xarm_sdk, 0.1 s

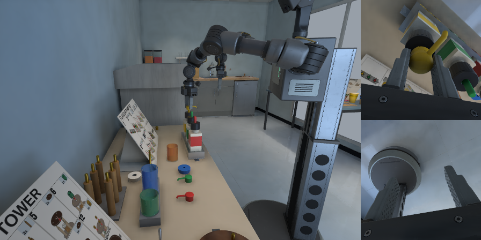R 450 -311 300, 1 0 -100, 14 -99 0, 64. L 599 35 221, 0 0 -100, -74 68 -1, 30. Base. Camera 331 1155 486, 26 -92 -29, -96 -27 -1
right.set_servo_cartesian([449.8, -310.7, 300.5, 180.0, -0.3, 8.1])
right.set_gripper_position(496)
left.set_servo_cartesian([599.1, 34.8, 220.5, -179.7, 0.0, -132.5])
left.set_gripper_position(231)
base.move(0.0, 0.0, 0.0)

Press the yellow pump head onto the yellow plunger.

right.set_servo_cartesian([451.6, -310.7, 299.9, 179.9, -0.2, 8.1])
left.set_servo_cartesian([599.1, 35.5, 216.3, -180.1, -0.1, -132.6])
left.set_gripper_position(163)
